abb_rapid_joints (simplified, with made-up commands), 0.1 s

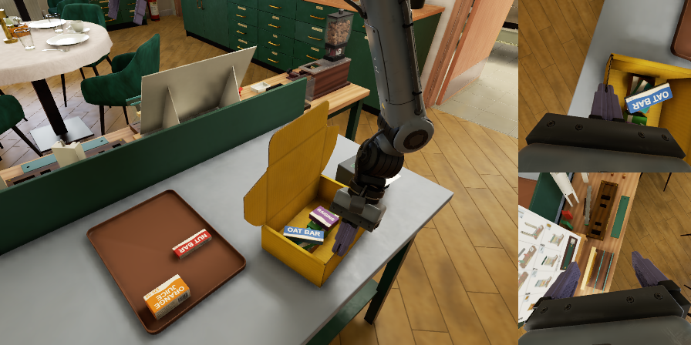R joints 55 22 -55 80 -72 -23 -127, 572 -22 369, 20 46 -86, 95 -30 6, 94. L joints -47 61 -63 73 43 -20 -52, -126 590 74, 23 36 -90, 84 -54 0, 3. Torso joints 774. Base. Camera -7 1041 628, 10 -77 -63, -99 -13 0
T_ROB_R: MoveAbsJ [55.1,22.4,-55.2,80.2,-71.9,-22.9,-127.2], v10, fine, tool0;
T_ROB_R: g_MoveTo 94.0;
T_ROB_L: MoveAbsJ [-47.3,60.7,-63.5,72.8,43.1,-20.0,-52.5], v10, fine, tool0;
T_ROB_L: g_MoveTo 2.6;
Set_torso [774.3];
Set_base [0.0,0.0,0.0];

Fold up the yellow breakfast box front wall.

T_ROB_L: MoveAbsJ [-48.9,60.6,-61.1,75.6,40.6,-23.7,-45.8], v150, fine, tool0;
T_ROB_L: g_MoveTo 4.6;
Set_base [0.1,-0.1,0.0];
